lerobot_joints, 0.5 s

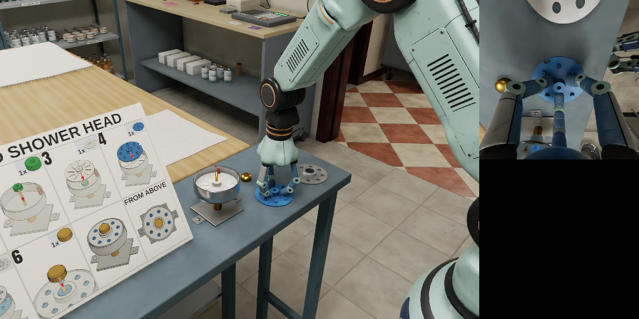R joints 47 29 110 10 36 -163, 303 -344 18, 0 0 -100, -31 95 0, 26, tips 0 -20 147, 19 10 147, -18 11 147. Torso joints 278. Base. Camera 351 447 590, 4 -85 -53, -100 -6 1
{"j1.pos": 47.0, "j2.pos": 29.4, "j3.pos": 110.0, "j4.pos": 10.0, "j5.pos": 35.7, "j6.pos": -162.9, "grip.pos": 18, "thumb_x.pos": 0.0, "thumb_y.pos": -20.5, "thumb_z.pos": 146.5, "index_x.pos": 18.6, "index_y.pos": 10.4, "index_z.pos": 146.6, "middle_x.pos": -18.4, "middle_y.pos": 10.6, "middle_z.pos": 146.7, "t1.pos": 278.0, "forward.pos": 0.0, "left.pos": 0.0, "turn_left.pos": 0.0}

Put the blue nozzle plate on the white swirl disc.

{"j1.pos": 47.0, "j2.pos": 29.4, "j3.pos": 110.0, "j4.pos": 10.0, "j5.pos": 35.7, "j6.pos": -162.9, "grip.pos": 2, "thumb_x.pos": 0.0, "thumb_y.pos": -12.3, "thumb_z.pos": 144.1, "index_x.pos": 9.3, "index_y.pos": 4.9, "index_z.pos": 143.2, "middle_x.pos": -9.1, "middle_y.pos": 4.9, "middle_z.pos": 143.3, "t1.pos": 278.0, "forward.pos": 0.0, "left.pos": 0.0, "turn_left.pos": 0.0}
